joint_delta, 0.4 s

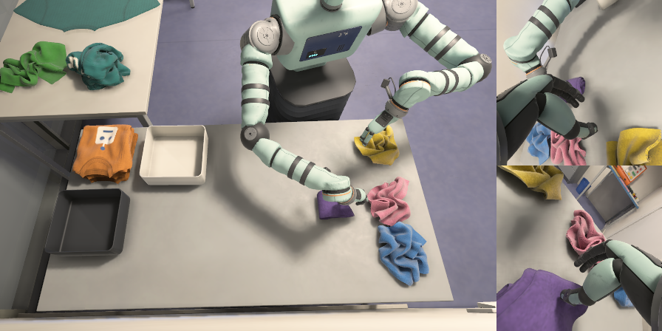R joints 72 35 -48 70 109 -80 -19, 601 -66 815, 0 -4 -100, 17 98 -4, 42, tips 12 12 104, 18 67 105, 3 67 105. L joints 77 51 -50 122 102 -90 47, 439 40 932, -4 7 -100, -45 89 8, 39, tips 12 -14 104, 18 -65 105, 3 -65 105. Torso joints 176. Base. Camera 831 -449 1797, -42 8 -91, 26 96 -3

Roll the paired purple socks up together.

R504519506521512493520509t500497500i500503500m500503500 L500500500500500500500499t500500500i500500500m500501500 B500500500
